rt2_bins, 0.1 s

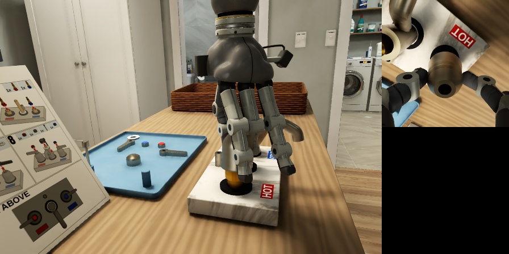R 450 115 958, -1 0 -100, -65 76 0, 44, tips 0 -35 175, 30 103 173, 0 32 178, -30 96 176. Base. Camera 327 537 1117, 43 -86 -28, -90 -43 -5

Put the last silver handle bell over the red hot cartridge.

0 128 128 124 128 128 128 206 128 128 128 128 128 128 128 128 128 128 128 128 128 128 128
